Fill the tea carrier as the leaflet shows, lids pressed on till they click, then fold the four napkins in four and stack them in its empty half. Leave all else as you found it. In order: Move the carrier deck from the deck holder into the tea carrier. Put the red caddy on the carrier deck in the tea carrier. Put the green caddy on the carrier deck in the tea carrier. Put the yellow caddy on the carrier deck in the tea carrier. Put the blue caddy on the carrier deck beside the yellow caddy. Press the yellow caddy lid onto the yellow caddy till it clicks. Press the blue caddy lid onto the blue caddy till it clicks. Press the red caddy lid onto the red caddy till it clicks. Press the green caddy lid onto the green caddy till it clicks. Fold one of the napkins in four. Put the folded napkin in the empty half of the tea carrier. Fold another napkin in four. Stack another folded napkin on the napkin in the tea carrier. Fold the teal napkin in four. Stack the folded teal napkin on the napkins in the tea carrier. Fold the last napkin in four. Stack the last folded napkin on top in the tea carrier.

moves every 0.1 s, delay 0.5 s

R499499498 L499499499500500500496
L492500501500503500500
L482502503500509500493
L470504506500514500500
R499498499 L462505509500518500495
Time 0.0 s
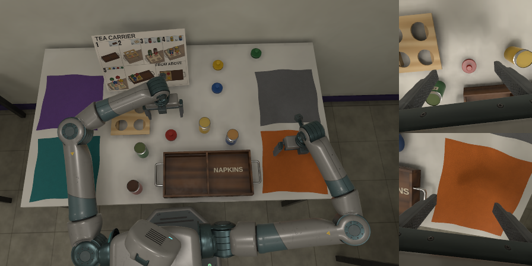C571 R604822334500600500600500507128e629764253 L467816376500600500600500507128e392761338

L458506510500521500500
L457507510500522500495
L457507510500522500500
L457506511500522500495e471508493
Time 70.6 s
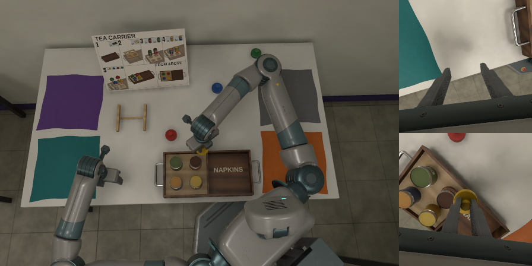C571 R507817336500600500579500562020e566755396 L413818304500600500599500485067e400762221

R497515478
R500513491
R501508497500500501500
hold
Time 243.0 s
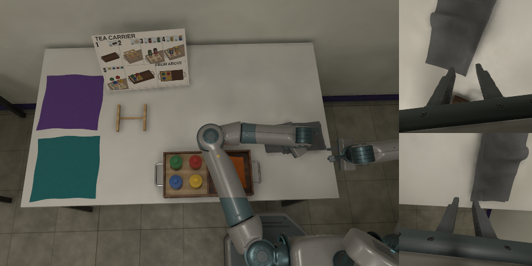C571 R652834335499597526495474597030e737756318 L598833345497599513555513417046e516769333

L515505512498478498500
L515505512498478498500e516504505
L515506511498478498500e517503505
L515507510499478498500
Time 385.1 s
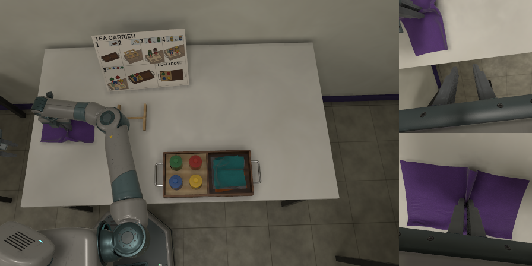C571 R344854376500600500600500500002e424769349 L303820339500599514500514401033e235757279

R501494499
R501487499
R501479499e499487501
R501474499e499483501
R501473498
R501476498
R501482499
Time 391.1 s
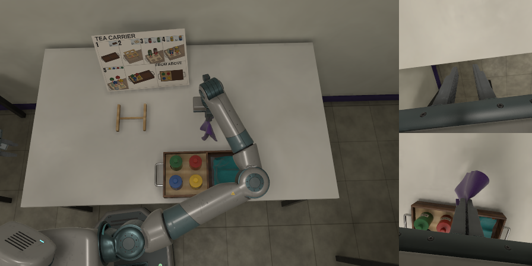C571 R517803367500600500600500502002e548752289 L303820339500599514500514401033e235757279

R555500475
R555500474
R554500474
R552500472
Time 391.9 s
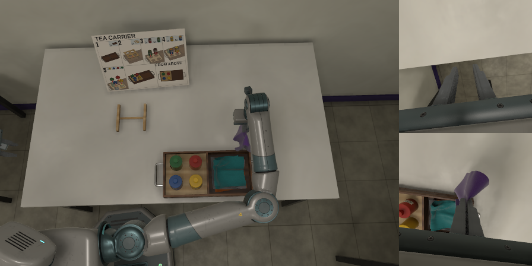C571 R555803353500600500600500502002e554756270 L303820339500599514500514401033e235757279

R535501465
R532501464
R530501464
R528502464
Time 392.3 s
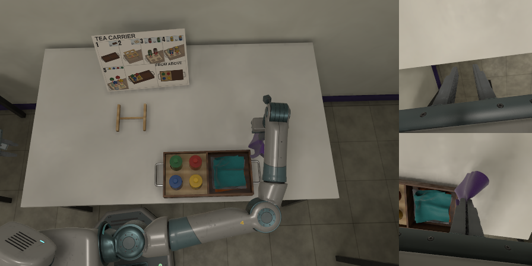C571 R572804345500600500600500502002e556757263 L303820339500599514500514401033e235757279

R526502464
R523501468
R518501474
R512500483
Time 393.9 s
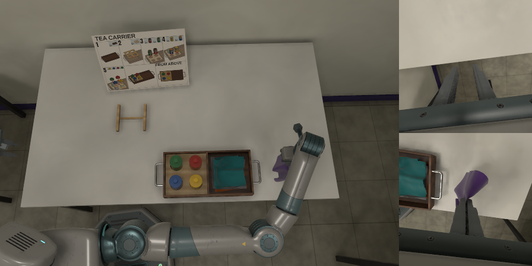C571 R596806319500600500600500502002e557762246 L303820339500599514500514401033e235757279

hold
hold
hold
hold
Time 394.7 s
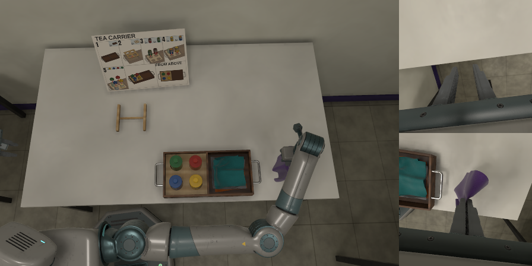C571 R596806319500600500600500502002e557762246 L303820339500599514500514401033e235757279

R485510498
R479516498
R476519498
R475520498
R474520498
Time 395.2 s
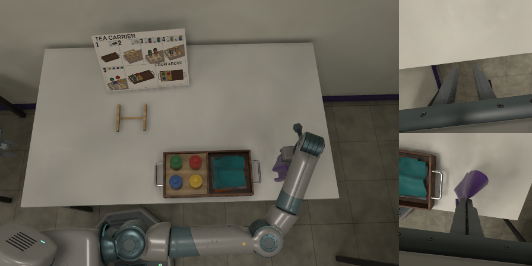C571 R596806319500600500600500502002e557762246 L303820339500599514500514401033e235757279

R474520498
R472519498e499507491
R471517498
R470515498
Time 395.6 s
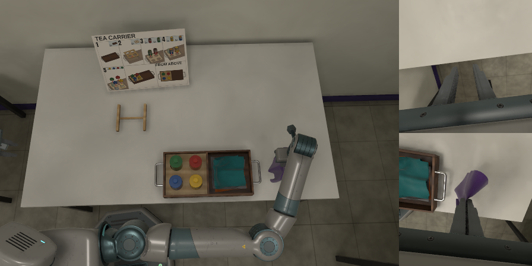C571 R591811319501600500600499502002e557763243 L303820339500599514500514401033e235757279

R469513498
R469511498
R468510497
R468509497
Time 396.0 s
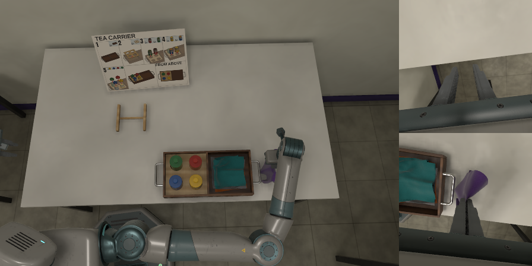C571 R582818318501600500600499502002e557764238 L303820339500599514500514401033e235757279

R467508498
R467507498e500502499
R467506498e500503500
R467506498e500503499
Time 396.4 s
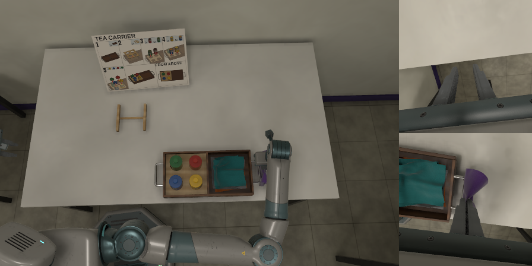C571 R573823318501600500600499502002e556766235 L303820339500599514500514401033e235756279

R467506498500500499500e500501499
R468508498e500500500
R468509498500500498500e500500502
R469510498500500497500
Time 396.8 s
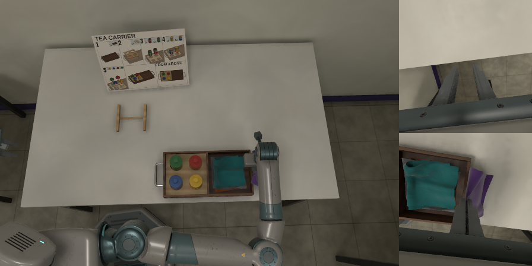C571 R563826318501600500600499502002e556766233 L303820339500599514500514401033e235756279

R470511498500500496500
R471511498501500495500
R473511498501500495500
R474512498501500494500
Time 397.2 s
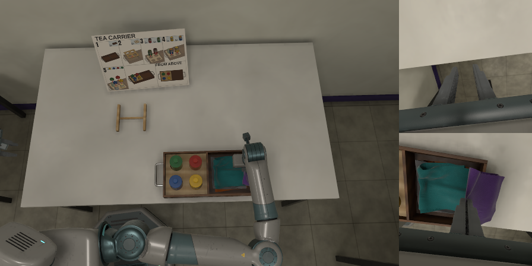C571 R553828318502600500600498502002e556767233 L303820339500599514500514401033e235757279

R476513499500500494500
R477513498500500493500
R478513498500500493500
R479513498500499493500
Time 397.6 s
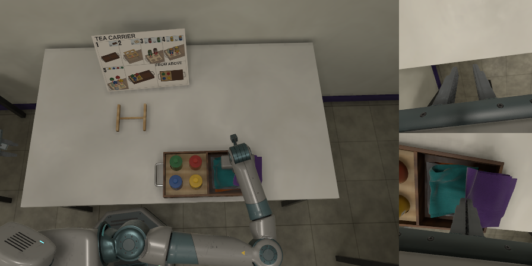C571 R543832317506600500600494502002e556766234 L303820339500599514500514401033e235756279

R480514498501500492500
R481515499501500491500
R482515499501500490500
R484514499500500490500
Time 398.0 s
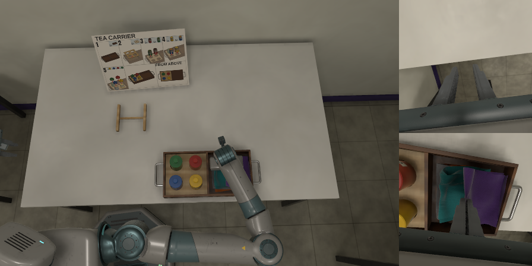C571 R535836317513599500599487502002e557765238 L303820339500599514500514401033e235756279

R489509499
R494505499
hold
hold
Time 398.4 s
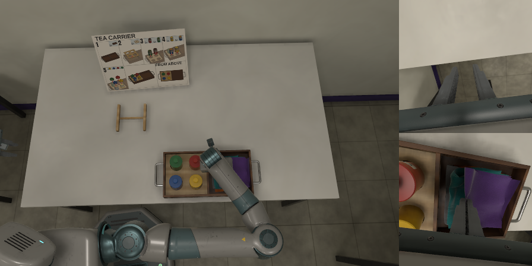C571 R529841317522597501597478502002e557763244 L303820339500599514500514401033e235756279

hold
hold
hold
hold
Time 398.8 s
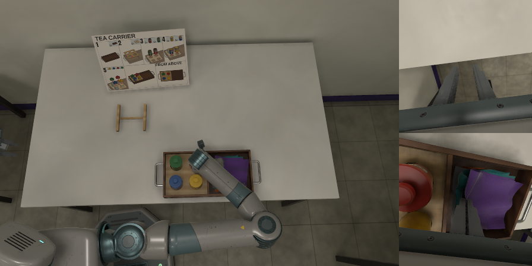C571 R525845317531595500595469502002e557762253 L303820339500599514500514401033e235756279

R499499499
R498499499
hold
hold
hold
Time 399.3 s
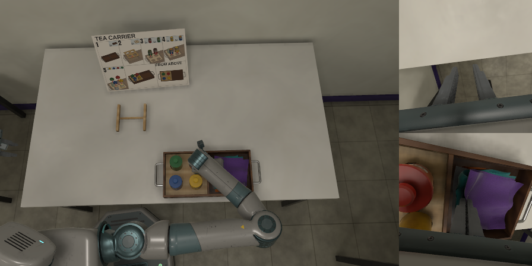C571 R525845317531595500595469502002e557762253 L303820339500599514500514401033e235756279

hold
R496499498
R493499498
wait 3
R499499499
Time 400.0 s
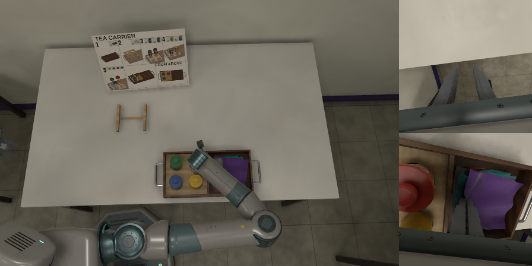C571 R524845317531595500595469502002e557762253 L303820339500599514500514401033e235756279

hold
hold
R501499499500500499510
R503498499500500499520
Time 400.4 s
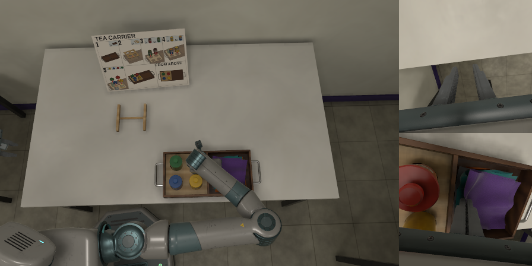C571 R523845317531595500595469502002e557762254 L303820339500599514500514401033e235756279

R504498499
R505498500
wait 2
R500498499
hold
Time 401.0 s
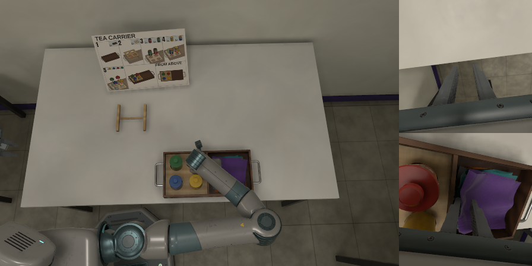C571 R523845317531595500595469502022e557762255 L303820339500599514500514401033e235756279

hold
R500499499
R500499499
R499494499
R497489499
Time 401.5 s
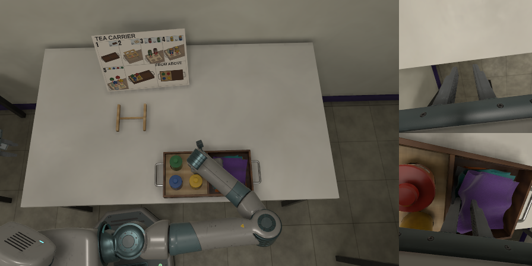C571 R524845317531595500595469502022e557762254 L303820339500599514500514401033e235756279

R496485499
R496482499500500501503e500503497
R497477500500500504500
R497472500500500507505
R499468501500500511500
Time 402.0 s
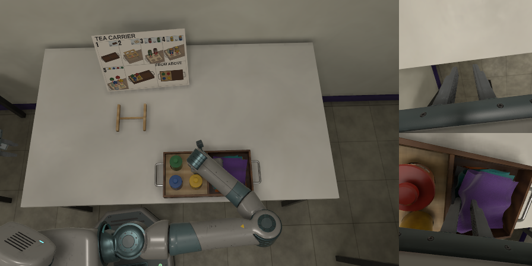C571 R524844317531595500595469502022e557762254 L303820339500599514500514401033e235756279

R499465501500500514505
R500464502500500515500
R500463502500500515504
R500465502500500515500e499506490
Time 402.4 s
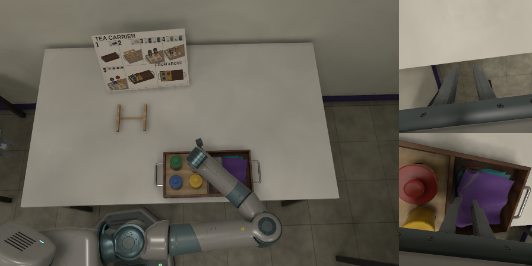C571 R523838317529596500596471502031e557762252 L303820339500599514500514401033e235756279

R499468501500500514500e499507493
R499477500
R499487500500500505500
R500494499
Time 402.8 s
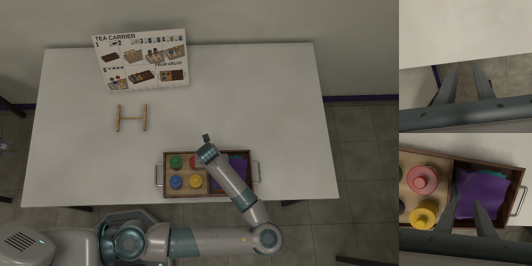C571 R523827318515599500599485502040e557763246 L303820339500599514500514401033e235756279

R500498499
hold
hold
R514498502500500500503
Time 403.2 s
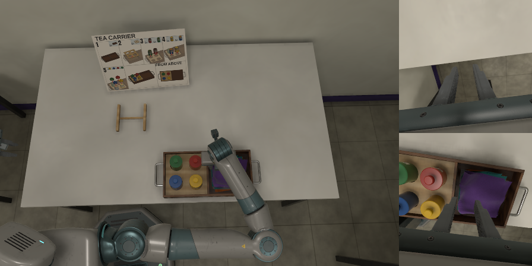C571 R523818319501600500600499502040e557765242 L303820339500599514500514401033e235756279

R529496505500500500508
R545495508
R554494509500500500504
R560493510e500500499
R562492511500500499503e500502505
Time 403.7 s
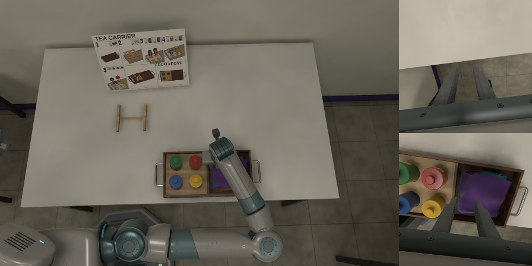C571 R523818319500600500600500502040e557766242 L303820339500599514500514401033e235756279

R563493511
R563493511500500499505
R563493512
R563492512501500499504
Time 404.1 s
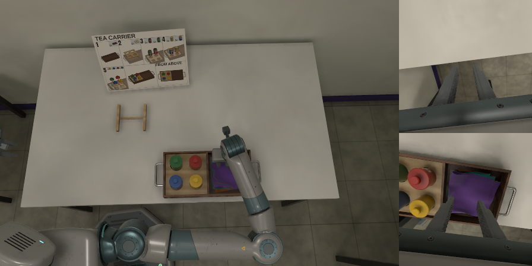C571 R535817321499600500600501502052e557765240 L303820339500599514500514401033e235756279

R563492511
R563492511501500498504
R563492511
R562492512500500498500
